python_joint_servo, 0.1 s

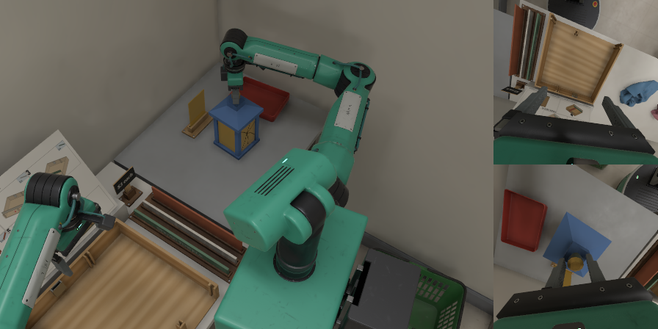R joints 47 89 -39 99 -91 98 163, 464 -611 242, -1 -1 -100, -44 90 -1, 40. L joints 119 34 -92 107 -63 97 -106, 489 108 414, 0 0 -100, 0 100 0, 110. Torso joints 645. Base. Camera -16 390 1316, 24 -56 -79, -91 -41 1
right.servo_j([0.828, 1.546, -0.688, 1.725, -1.580, 1.716, 2.851])
right.gripper.move(0.040)
left.servo_j([2.079, 0.596, -1.600, 1.872, -1.092, 1.688, -1.843])
left.gripper.move(0.110)
torso.move(0.645)
base.move(0.000, 0.000, 0.000)

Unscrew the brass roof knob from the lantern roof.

right.servo_j([0.828, 1.547, -0.688, 1.724, -1.575, 1.718, 2.868])
